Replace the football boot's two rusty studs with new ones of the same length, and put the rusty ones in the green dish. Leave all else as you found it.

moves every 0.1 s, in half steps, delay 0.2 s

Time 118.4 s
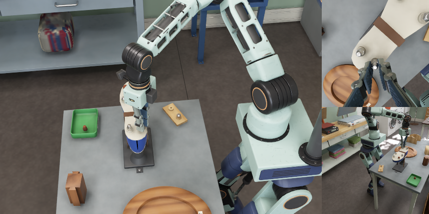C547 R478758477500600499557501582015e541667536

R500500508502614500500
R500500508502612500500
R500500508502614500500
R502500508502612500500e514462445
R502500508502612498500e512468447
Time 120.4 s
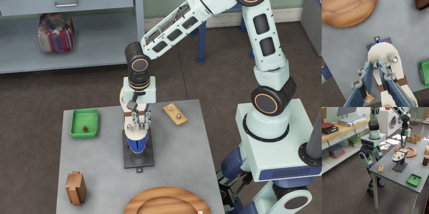C547 R478758478500600500400500506015e551640491

R500498500500502500500
hold
R500498500500500500510
hold
hold
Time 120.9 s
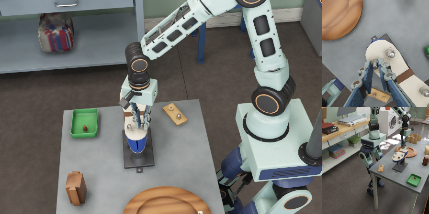C547 R478758478500600500404500528015e551640489

hold
R500502500500494500500
R500502500500464500500e497502514
R500500500500430500500
R500500502500408500500
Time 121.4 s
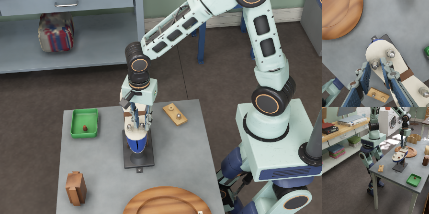C547 R478758478500600500403500522025e551640489

R500500500500396500500
R500500500500392498500
R500500502502390498500e495508530
R500500500500390500500
R500500500500388500500
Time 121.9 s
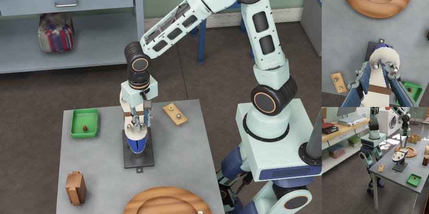C547 R478758478500600500423500436025e550640494

R500502500500390500500e496510534
R500502500500388500500
R502500502500390500500e494516542
R502500500502388500500
R500500500502388500500e490524550
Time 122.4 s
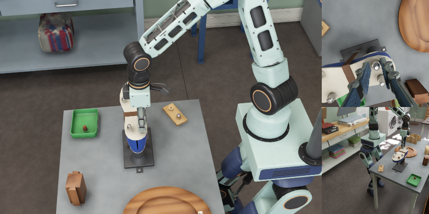C547 R478758478500600500516500401025e549643503

R500500500500388498500
R500500500500390498500
R500502500500390500500e488536555
R500502500500392500500
R500500500500390500500
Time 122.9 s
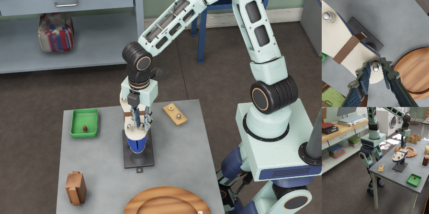C547 R478758478500600500594500466025e547649517

R500500500500388500500e482546553
R500502500502390500500
R500502500500392500500
R500500500500392500500e482552543
R500500500500392500500
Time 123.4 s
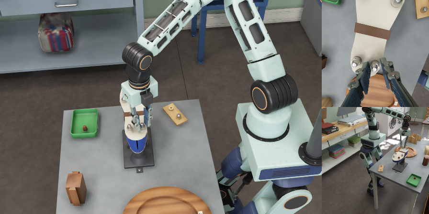C547 R478758478500600500577500564025e543661531

R500502500502392500500
R500500500502402500500e483546525
R502500500500416500500
R500500500500452500500
hold
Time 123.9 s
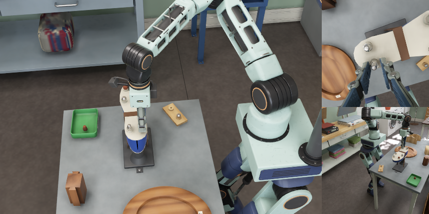C547 R478758478500600500490500600025e538675541

R500500498500498500500
R500502500500500500486
hold
R500500500
hold
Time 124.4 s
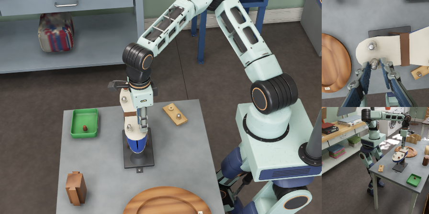C547 R478758478499600500476500597023e538677542

hold
hold
R498498504500500500495
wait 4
R498498504502536500500
R498498504500574500500
R498498504500596500500e515458477
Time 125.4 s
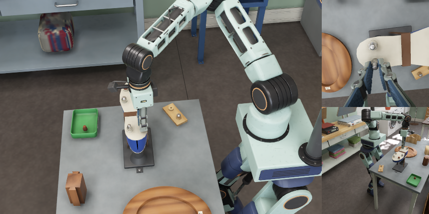C547 R478758478500600500475500597015e537678542

R498498504502606500500
R498498506502612500500
R498498506502612500500e518450461
R498498506502612500500
R500498506502612500500
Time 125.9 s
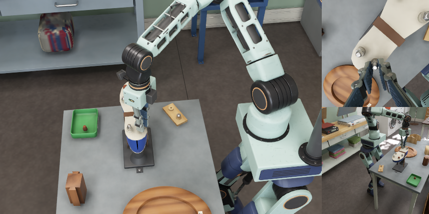C547 R478758477500600499558501581015e541666535

R500498508502612500500
R500498508502614500500e516456447
R500498508502612500500e514462447
R500498508502612500500e513462443
R502498508502614500500e513464441
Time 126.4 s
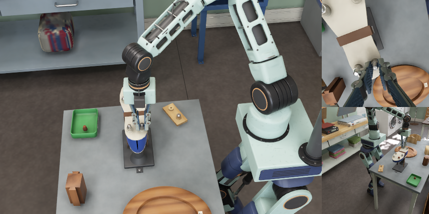C547 R478758477500600499600500491015e545654523

R502498508502616498500e511468441
R502498508502612498500e510474446
R502498506502610500500e508478450
R504498506502612500500
R504498506500612500500
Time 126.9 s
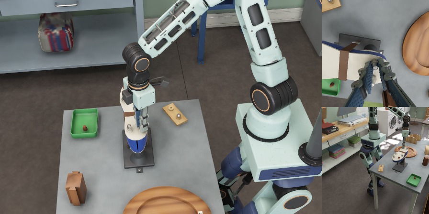C547 R477759477500600499542499409015e548645508

R504498504500614498500
R504498504500614498500e503490468
R502498504500612500500
R502498502500614500500
R502498502500614500500
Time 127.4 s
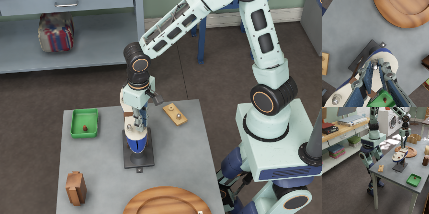C547 R478759478500600499443499418015e550641497

R502498502500610500500e501496482
R500498502500602500500
R500498502500586500500
R500498502500550500500
R500498502500518500500
